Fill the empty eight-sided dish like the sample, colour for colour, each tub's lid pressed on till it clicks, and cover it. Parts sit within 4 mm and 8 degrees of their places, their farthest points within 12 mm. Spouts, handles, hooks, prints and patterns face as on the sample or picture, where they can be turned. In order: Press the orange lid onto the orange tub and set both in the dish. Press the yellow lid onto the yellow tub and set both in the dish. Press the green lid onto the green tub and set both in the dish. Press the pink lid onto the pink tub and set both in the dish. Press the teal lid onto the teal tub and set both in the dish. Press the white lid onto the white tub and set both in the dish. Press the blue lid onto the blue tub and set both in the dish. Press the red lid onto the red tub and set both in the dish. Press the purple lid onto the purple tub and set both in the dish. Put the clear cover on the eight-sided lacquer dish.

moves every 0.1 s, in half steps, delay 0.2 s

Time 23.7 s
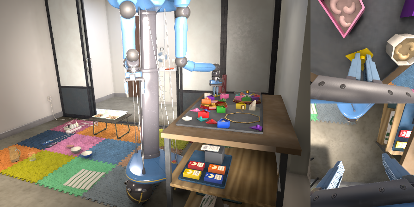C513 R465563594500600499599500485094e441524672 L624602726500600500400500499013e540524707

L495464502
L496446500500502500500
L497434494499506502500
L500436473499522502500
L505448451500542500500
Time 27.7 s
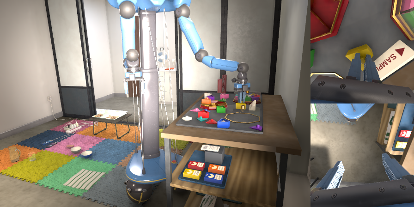C513 R464563594500600499599500485094e441524672 L642594627500600500599500514013e575513679

hold
L543452459
L546456459
L547456457
L548454455482500482500
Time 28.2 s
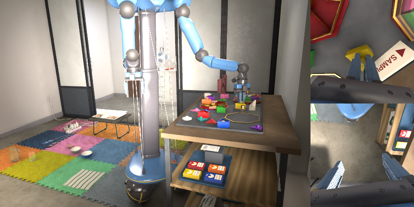C513 R464563594500600499599500485094e441524672 L642594627500600501599500514014e576512679

R504500500500500500500 L548444459486500484500
R505498498
hold
hold
hold
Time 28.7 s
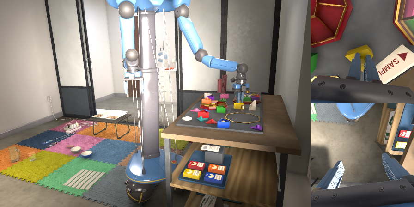C513 R464562595501600498599499485094e441524673 L640594629497600503599502514013e575513679

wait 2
R504502500 L547448461486500484500
hold
L552448457
R501504494500500500500
hold
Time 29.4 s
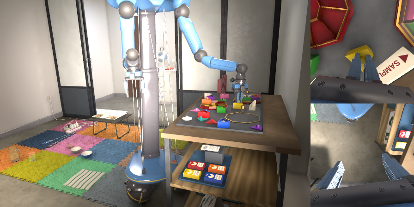C513 R464562595501600498599499485094e441524674 L639594630497600503599503514013e574513680

L541454465487500486500
hold
hold
hold
L552452455
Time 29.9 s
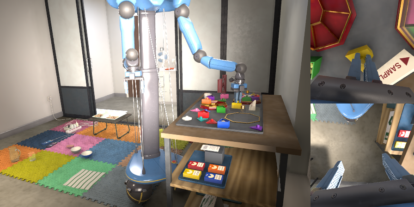C513 R464562595501600498599499485094e441524674 L637594631496600504599504514013e573514681

hold
hold
L539458468489500487500
hold
hold
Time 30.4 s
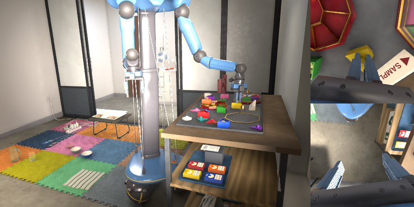C513 R464562595501600498599499485094e441524674 L637594631495600504599504514013e573514681

R503504495
L548450459
L543434464
L541412465489498486500
L542384463489496486500
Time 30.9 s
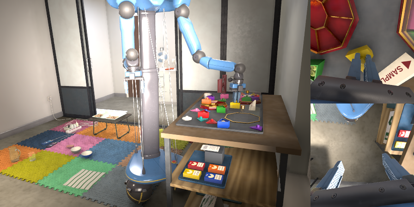C513 R464562595501600498599499485094e441524674 L634594633494600505599505514013e572515682

L534380468488480485500
L500422496492454489500
L487452507495430488500
L481472515497412489500
L475486523497402492500
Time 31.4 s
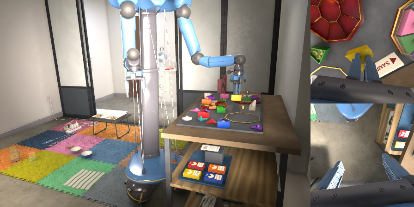C513 R466561595500600498599499485094e441524674 L636580633495600503595503531013e568517685

L469496529498400495500
L463500533500400496500
L461500536500400496500
L458498537500398496500
L456500538499398497500
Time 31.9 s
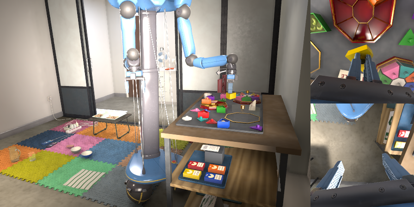C513 R465561595500600498599499485094e441524674 L627579641498600502535499594013e558521694

L458504537501398498500
L463506533501398498500
L469506525501400498500
L475506518499404497500
L481504515498420499500
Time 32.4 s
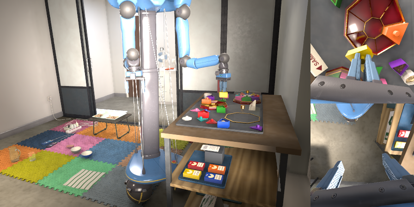C513 R465561595500600498599499485094e441524674 L617578652500600500435499576013e547524703

L486502511498444499500
L489502503501468498500
hold
L494504499500498500500
hold
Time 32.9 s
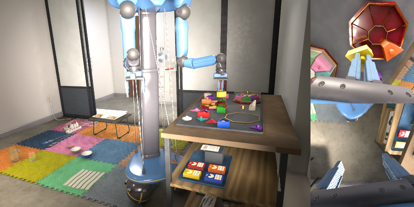C513 R465562595500600498599499485094e441524674 L614578655501600500405501532013e543524707

hold
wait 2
L492502498
hold
L495504497
hold
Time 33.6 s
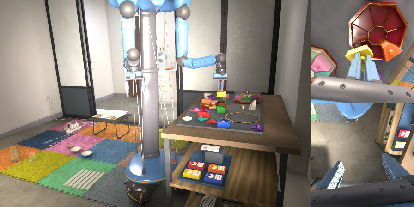C513 R465562595500600498599499485094e441524674 L614579655501600500405501531013e543524707

hold
hold
L487504504498498499500
L481510506496498498500
L484520505
L490528502498500499500
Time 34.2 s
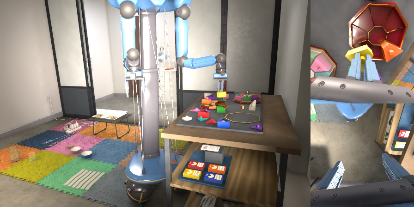C513 R465562595500600498599499485094e441524674 L614579655501600499405501531013e542524708

L494538499
L496546500
L496542500
L494532499
L494524499
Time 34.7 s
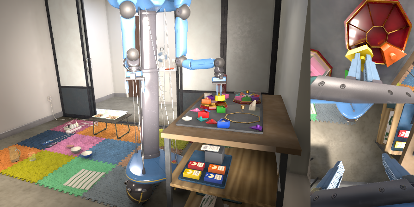C513 R465562595500600498599499485094e441524674 L612587656501600497405502530013e540524709

L494518499500500500515
L494510499
L496506500
hold
hold
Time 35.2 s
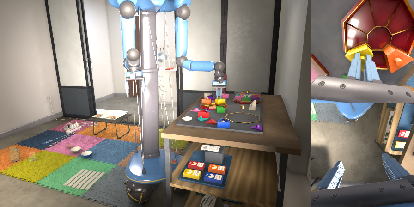C513 R465562595500600498599499485094e441524674 L612593656501600497405502530013e541524709

hold
hold
hold
L494486499
L496472503500504500500
L503474513503518499500
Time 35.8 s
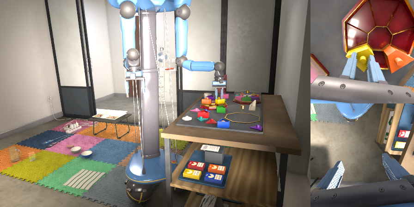C513 R465562595500600498599499485094e441524674 L612592656501600497405502530028e541524709

L508484524503536499500
L515496537501560498500
L522504549501580498500
L528508559503592499500
L534508565503596499500
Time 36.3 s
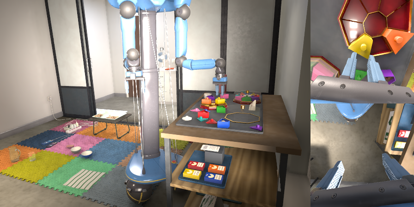C513 R465562595500600498599499485094e441524674 L615587661501600498416502555028e540524709

L534510565501598498500
L530510563502598496500
L526510554504594497500
L520508544503586499500
L512506529503566499500
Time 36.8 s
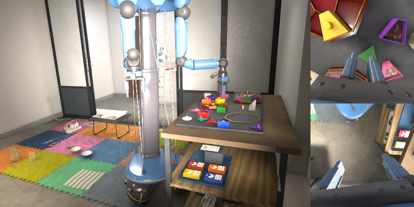C513 R465562595500600498599499485094e441524674 L626589679500600499499501600028e541524708

L505504516501542498500
L500504509501520498500
hold
hold
L496502500
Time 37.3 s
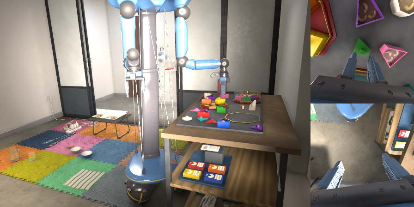C513 R465562595500600498599499485094e441524674 L629590685500600499541500591028e542524708

hold
hold
hold
L497502501
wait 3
L496526500
L495548502
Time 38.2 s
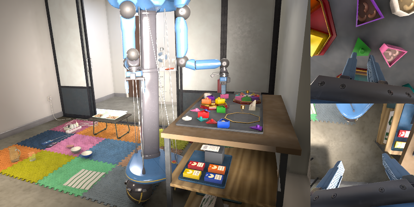C513 R465562595500600498599499485094e441524674 L629590685501600500541500591028e543524708

L493552501
L496546500500500500472
L496534500
L495518502
L495508502
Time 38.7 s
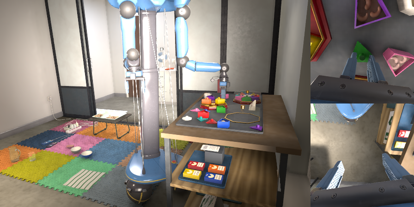C513 R465562595500600498599499485094e441524674 L629598685500600500541500591028e544524707

hold
hold
hold
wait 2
L496486500
L496464500
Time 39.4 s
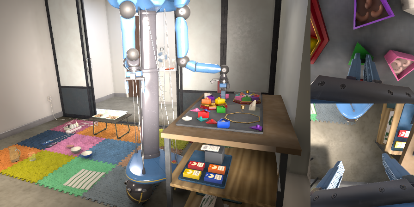C513 R465562595500600498599499485094e441524674 L629602685500600500541500591013e544524707

L496442498
L491434491500496500500
L485444472500480500500
L478462451500462500500
L469482425499442502500
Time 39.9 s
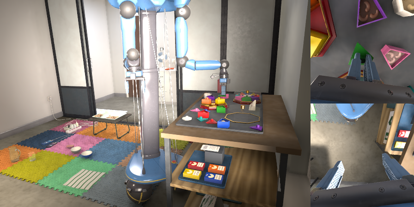C513 R465562595500600498599499485094e441524674 L629590684501600500540500592013e542524708

L462498408499426502500
L461504401500418500500
L459504400500416500500
L458502397497416501500
L459502396498414499500
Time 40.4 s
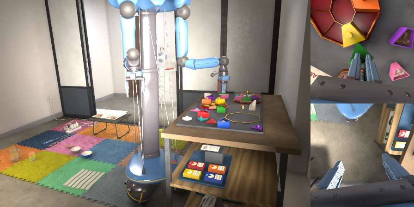C513 R465562595500600498599499485094e441524674 L621584664500600501484499599013e544524707

L457502397498414499500
L457502397497414501500
L459502396497414501500
L461502397500414500500
L461500406500420500500
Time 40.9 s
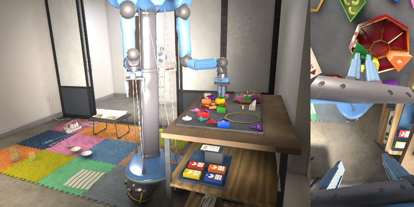C513 R465562595500600498599499485094e441524674 L612584639501600500423500564013e550523699

L464500418498428499500
L474500442498448499500
L483500467499468502500
L489500486499484502500
hold
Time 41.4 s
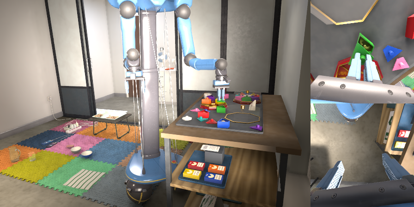C513 R465562595500600498599499485094e441524674 L603585613501600500400501493013e555520684

hold
hold
L496520500
L496536500
L496536500
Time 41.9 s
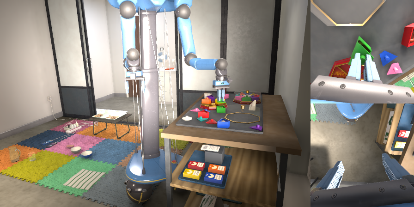C513 R465562595500600498599499485094e441524674 L602585611500600500401500486013e556520683

L495530502
L495524502
L495518502
hold
L493506501
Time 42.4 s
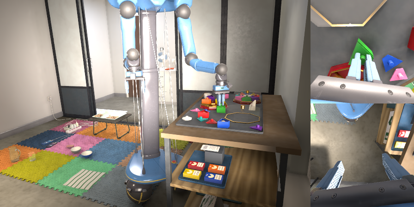C513 R465562595500600498599499485094e441524674 L602593611500600500401500486013e556519682

hold
hold
L493514501
L493522501
L495524502
hold
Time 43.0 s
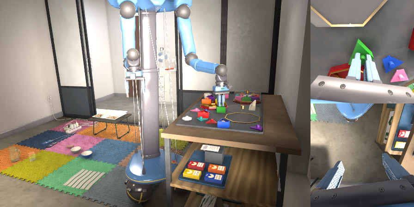C513 R465562595500600498599499485094e441524674 L602594611500600500401500486013e556519682

L494516499
L494510499
L494508499
L494508499500500500500
hold
